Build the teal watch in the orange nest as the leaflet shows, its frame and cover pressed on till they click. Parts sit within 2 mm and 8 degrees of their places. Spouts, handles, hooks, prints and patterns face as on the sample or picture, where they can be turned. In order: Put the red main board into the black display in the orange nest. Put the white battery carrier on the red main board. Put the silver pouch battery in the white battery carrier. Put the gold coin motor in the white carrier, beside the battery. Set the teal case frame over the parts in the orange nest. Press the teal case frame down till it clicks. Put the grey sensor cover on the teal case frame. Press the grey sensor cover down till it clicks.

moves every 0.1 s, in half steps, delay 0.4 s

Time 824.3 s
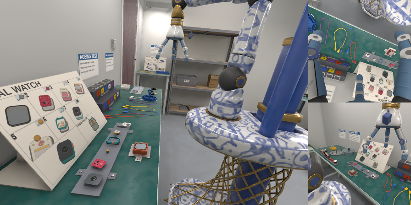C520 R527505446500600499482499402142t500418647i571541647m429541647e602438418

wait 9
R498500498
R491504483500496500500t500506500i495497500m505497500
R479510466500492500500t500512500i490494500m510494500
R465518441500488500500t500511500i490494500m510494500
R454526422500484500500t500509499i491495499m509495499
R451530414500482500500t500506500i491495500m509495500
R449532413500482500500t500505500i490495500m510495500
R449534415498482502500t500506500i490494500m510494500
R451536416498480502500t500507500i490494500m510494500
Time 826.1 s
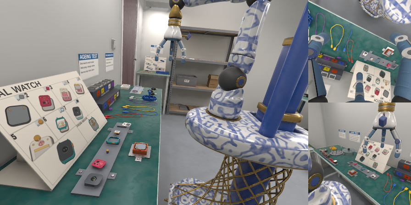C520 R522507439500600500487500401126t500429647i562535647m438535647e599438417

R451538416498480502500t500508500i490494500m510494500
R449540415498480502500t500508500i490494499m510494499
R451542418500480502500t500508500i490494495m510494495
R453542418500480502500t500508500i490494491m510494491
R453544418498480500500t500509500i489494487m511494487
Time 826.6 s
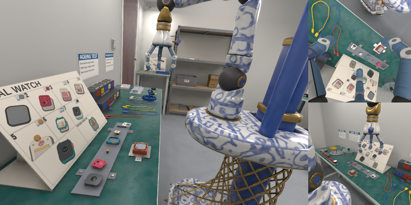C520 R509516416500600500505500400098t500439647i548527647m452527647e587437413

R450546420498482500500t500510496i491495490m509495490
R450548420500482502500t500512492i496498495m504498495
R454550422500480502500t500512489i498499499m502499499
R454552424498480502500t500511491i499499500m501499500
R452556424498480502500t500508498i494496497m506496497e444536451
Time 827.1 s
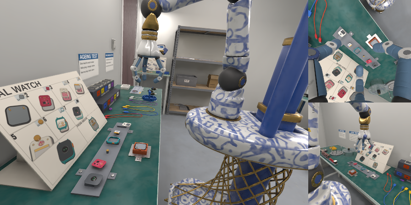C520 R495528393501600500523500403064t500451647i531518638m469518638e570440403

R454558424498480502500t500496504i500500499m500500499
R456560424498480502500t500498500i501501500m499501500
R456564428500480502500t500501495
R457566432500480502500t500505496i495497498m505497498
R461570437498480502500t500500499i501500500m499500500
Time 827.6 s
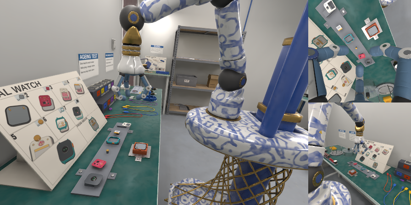C520 R482542372501600500541500409043t500469635i525514632m475514632e553448391

R465574443498482502500t500501499i498499500m502499500
R470580451498482502500i503502501m497502501
R475578464500484502500i502501501m498501501
R484564479500486502500
R493548491498490502500
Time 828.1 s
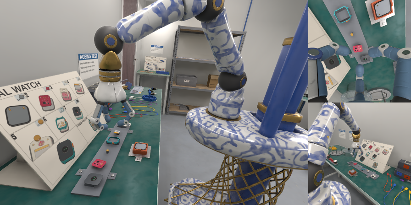C520 R471559352501600501557500418040t500470634i523513631m477513631e538463379

R498526498
hold
hold
hold
hold
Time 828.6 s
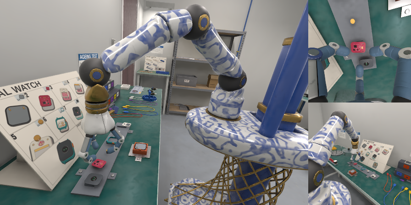C520 R465578343501600500568500427044t500470633i526515632m474515632e529477374

R498514506e501508492
R497526508e497514492
R498530504e494514496
R500526502e492512497
R500518502e496508498
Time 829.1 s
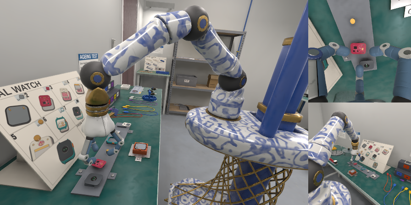C520 R465579343500600500568500427044t500470633i526515632m474515632e528477374

R500514502e498506498
Re498504500
hold
hold
hold
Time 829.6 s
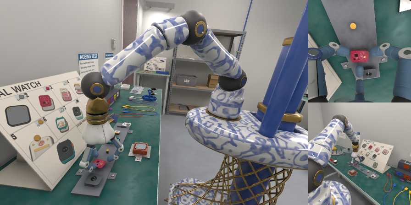C520 R465586344500600500568500427044t500470633i526515632m474515632e527481372

R500500500t500504500i498499500m502499500
Rt500506500i496498500m504498500
Rt500506500i496498500m504498500
Rt500504500i496498500m504498500
Rt500503500i496498500m504498500
Rt500499500i498499500m502499500
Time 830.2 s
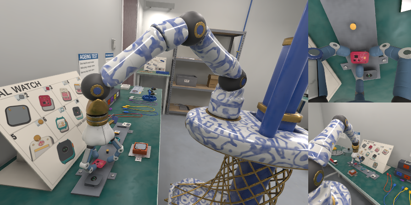C520 R465587344500600500568500427041t500472633i525514632m475514632e527481372

Rt500499499i498499499m502499499
hold
hold
Rt500501499i499499499m501499499
hold
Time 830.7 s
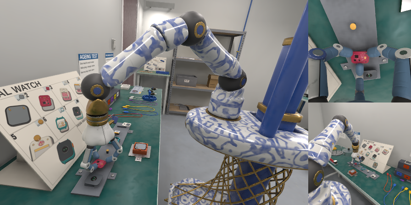C520 R465587344500600500568500427033t500476633i522513633m478512633e527481372

hold
R500492500
R502484500500502500500
R506476502502514500500
R509474507502528500500
R513474509500544500500
R519478514500556500500
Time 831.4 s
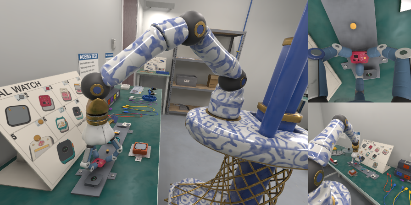C520 R465585344500600500568500427034t500475632i521512633m479512633e527481372

R521482516500564502500
R523486516502570500500
R523488516502572500500
R525488516500572500500
R525488518500572500500
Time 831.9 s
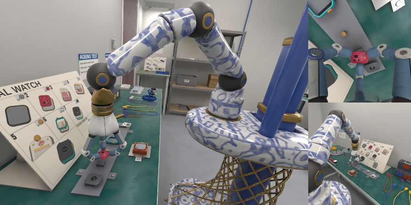C520 R468579346500600500536500407034t500475632i521512633m479512633e531475372

R523490518502572500500e527486484
R525492518502570500500e530486482
R525492518500570502500
R525492518500570502500
R525492518500572500500
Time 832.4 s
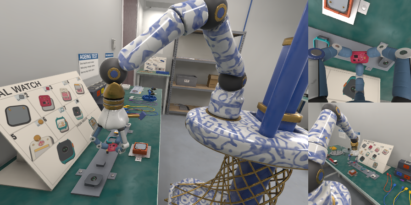C520 R475576351500600500468500405034t500475632i521512633m479512633e538469370

R525492516500572500500
R527494518500572500500
R527496518502572500500e527494484
R527496518502572500500e528494482
R525496518500570502500e525494486
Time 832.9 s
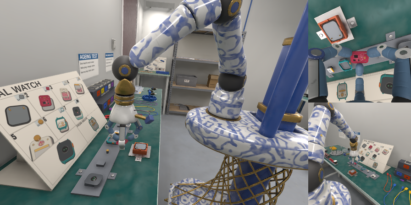C520 R482574356499600500415500447034t500475632i521512633m479512633e546464367

R525498518500570502500
R527500518500568500500
R527500518500562500500
R525504516500548500500
R521510514502534500500
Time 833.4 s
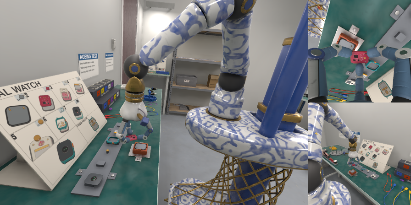C520 R489574361499600500401499512034t500475632i521512633m479512633e553462363

R511508509502520500500
R504502504500506500500
hold
hold
R502520496498498502500
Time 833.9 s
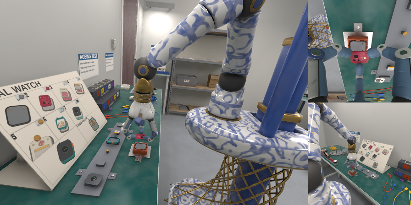C520 R496575365500600501417499556034t500475632i521512633m479512633e558461361

R502540494498496502500
R502538498
R502524500
R502516500
R500512500
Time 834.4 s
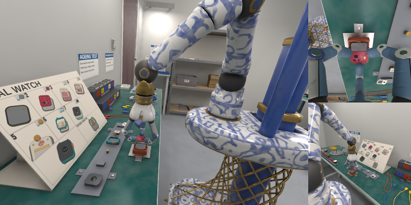C520 R496578364499600500417499556034t500475632i521512633m479512633e557461361

R500510500e497506494
R500508500e499506494
Re498502498
hold
hold
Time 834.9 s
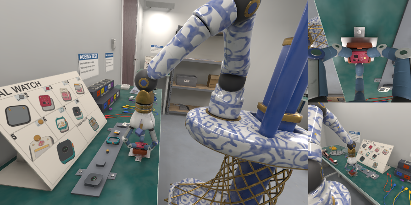C520 R496584364499600500417499555034t500475632i521512633m479512633e554464360

hold
Rt500501500i500499500m500499500
Rt500501500i499500500m501500500
Rt500499500i501501500m499501500
Rt500498500i502501500m498501500
Rt500497500i503502500m497502500
Rt500497500m497502500
Ri502501500
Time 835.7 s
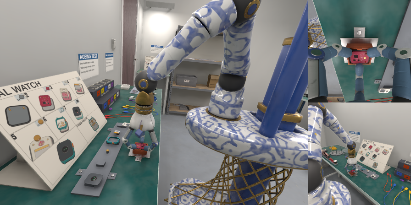C520 R496585364499600500417499555034t500475632i521512633m478512633e553465359

hold
hold
hold
R500492500t500499500i501501500m499500500
R500484502
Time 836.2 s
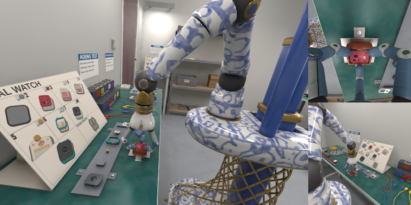C520 R496585364499600500417499555041t500471632i525514633m475514633e553465359

R495474510498502500500
R488470523
R476472550500504500500
R466474573502506500500
R459480585502506498500e468502527
R459488585500508498500e462510527
R459494587500508500500e457512531
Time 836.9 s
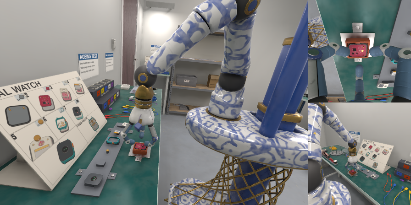C520 R495580367499600499417500556043t500471632i526515633m474514633e554462362

R459498587500506500500
R459502585500506500500
R463508579502506498500
R471512562502506500500
R481514541
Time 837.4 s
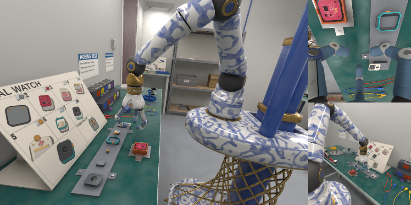C520 R484576389500600499421500561043t500470632i526515633m474514633e545463370

R492508521
R497504508500500500500
R500500500
hold
hold
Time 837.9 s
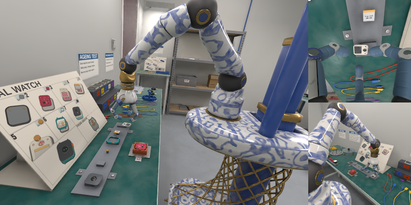C520 R475578407500600500424500565043t500470632i526515633m474514633e534468378

hold
R500518500
R502536500498500502500
R500536500
R502528500
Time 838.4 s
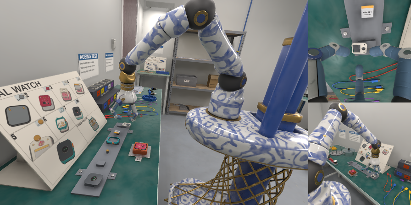C520 R475578408500600500424500565043t500470632i526515633m474514633e533468379

R502520498
R500514500
hold
hold
hold
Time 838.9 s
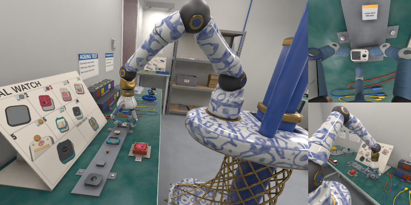C520 R475586408499600499424500565043t500470632i526515633m474514633e530471380

Rt500504500i498498500m503499500
Rt500506500i496497500m505498500
Ri496497500
Rt500504500i495498500m505497500
Ri495498500m504497500
Rt500499500i498499499m502499499
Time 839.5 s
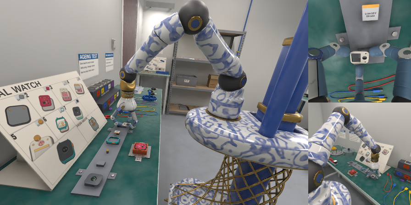C520 R475587408499600499424500565040t500472632i525514633m475514633e529472380

Rt500501498i496498497m504498497
hold
hold
hold
R500492500
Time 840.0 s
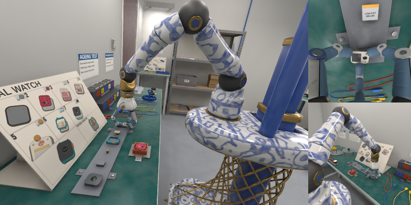C520 R475587408499600499424500565034t500475633i522512633m478512633e530472380

R500484498e507494493
R505474490500498500500e515488489
R510468479500496500500e525480486
R522464454500494500500
R532464428502492500500
R539470415502490500500
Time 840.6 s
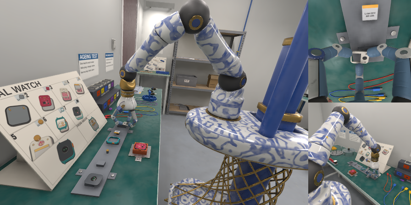C520 R475585408499600499424500565034t500475632i522512632m478512633e530471379

R541478413502490498500
R541484413502490498500
R541486411500490500500
R541492413500492500500
R537496421502492498500e541500467
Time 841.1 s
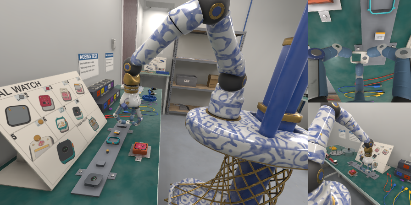C520 R482577393499600500420499560034t500475632i522512632m478512633e542464372

R527504436500492498500e531506470
R520510455e516506481
R510508479500498500500
hold
hold
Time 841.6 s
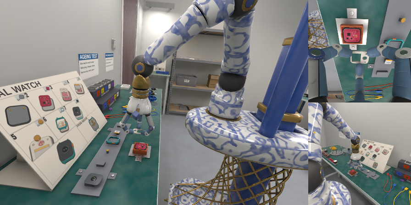C520 R493574370499600501415499553034t500475632i522512632m478512633e556460363

hold
R502516502498500500500
R504532500
R504534502
R502524502
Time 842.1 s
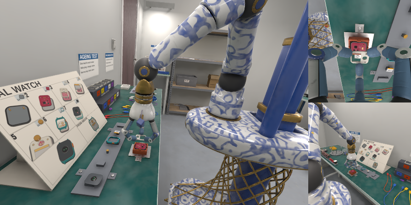C520 R496575364499600502414499551034t500475632i522512632m478512633e558461361

R500516500
R500512500
R500510500
R500508502
hold
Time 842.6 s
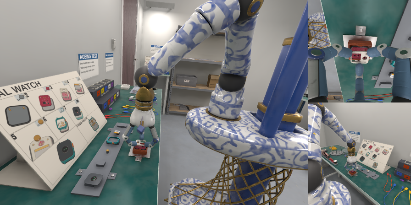C520 R496582364500600501414499551034t500475632i522512632m478512633e555464360

R500502500
hold
hold
Rt500501500i498498499m503498498
Ri499499500m501499500
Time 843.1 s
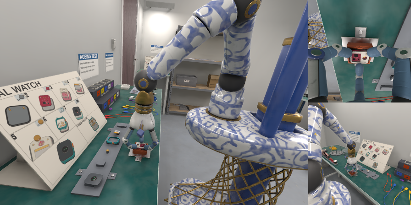C520 R496584364499600501414499551034t500475632i522512632m478512633e554465359

Rt500499500i500501500m499500500
Rt500499500i501501500m498501500
Rt500497500i502502500m498502500
Rt500497500i503502500m497502500
hold
hold
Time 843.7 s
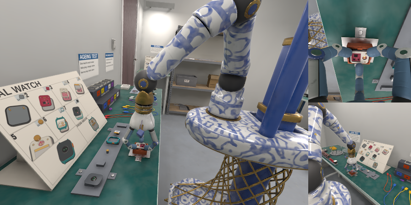C520 R496585364499600501414499551034t500475632i522512633m478512633e554465359

Rm499501500
hold
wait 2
R502492500
R500482500500498500500
R493474507500488500500
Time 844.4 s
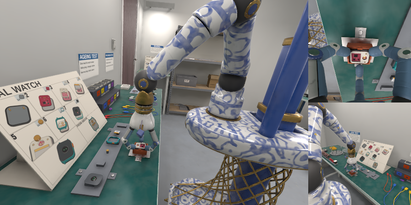C520 R496585364499600501414499551042t500471632i525514633m475514633e554465359

R483470517500474500500
R459470537500458498500
R437472557500446498500
R426482568500438498500e444506546
R428492570500434498500e442514543
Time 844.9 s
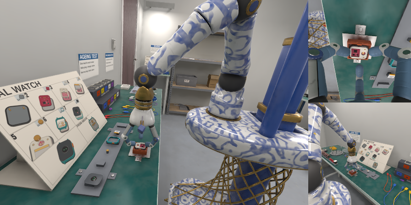C520 R495580365499600501411499545042t500471632i525514633m475515633e555463361

R432500567498436498500e442520545
R435506563498440500500
R452512546500454500500
R467514531500468500500
R485510515500482500500
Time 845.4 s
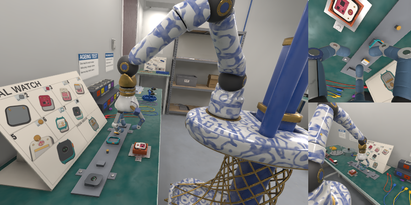C520 R478575381500600500400500492042t500471632i525514633m475515633e543463372

R496504504
hold
hold
R500516502500502502500t500503500i497499500m503498500
R500532504498504502500t500505500i496498500m505497500
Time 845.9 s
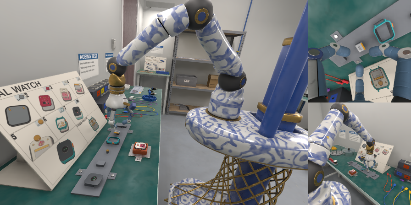C520 R468578391501600500408501460042t500471632i525514633m475515633e532468380

R500534502t500505500i496498500
R502528500t500504500i496498500m505497500
R502520500i496498500
R500514500t500499500i499500500m501500500
R500506500t500499500i498499499m502499499
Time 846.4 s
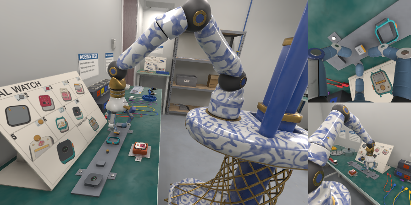C520 R468582391500600499408500462035t500475632i522513633m478513633e531470381

Rt500501500i499499500m501500500
Rt500501500i498499499m502499499
Rm502499499
Rt500504500i498499500m502499500
Ri497498501m504498501
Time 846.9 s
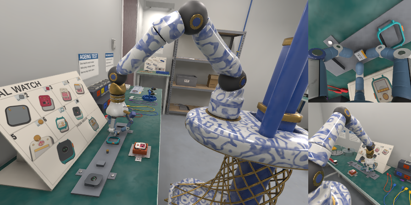C520 R468586391500600499407499462029t500476632i519511632m482511632e529472381

Rt500505500i497498501m503498501
Rt500504500i496498500m504497500
Rt500501500i498499500m502498500
Rt500501499i497498498m503498498
Rt500502498i496497497m505498497
hold
